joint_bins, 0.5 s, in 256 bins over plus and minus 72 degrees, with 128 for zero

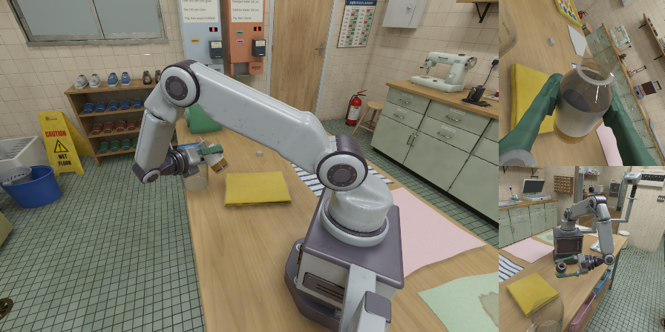R joints -12 62 91 -65 87 -66, 415 -110 213, -15 -96 -24, -78 -3 63, 44. Camera 40 381 566, 37 -75 -55, -89 -45 0

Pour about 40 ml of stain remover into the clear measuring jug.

142 134 108 110 126 94 87
